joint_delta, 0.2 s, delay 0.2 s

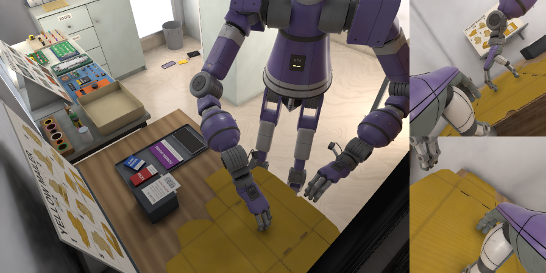R joints 61 21 -67 67 61 -43 -16, 530 -21 22, 0 0 -100, 61 79 0, 76, tips 15 1 125, 21 92 126, 4 93 125, -12 93 122. L joints 4 41 -31 100 34 8 -4, 413 138 45, 57 -34 -75, -64 39 -67, 48, tips 15 -15 124, 21 -78 126, 4 -78 125, -12 -79 122. Torso joints 512. Base. Camera 1011 45 883, -64 -30 -71, -35 93 -8

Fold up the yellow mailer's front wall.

R495490500476507513482501t500500500i500500500m500500500r500500500 L581466413369478599527501t500500500i500500500m500500500r500499500
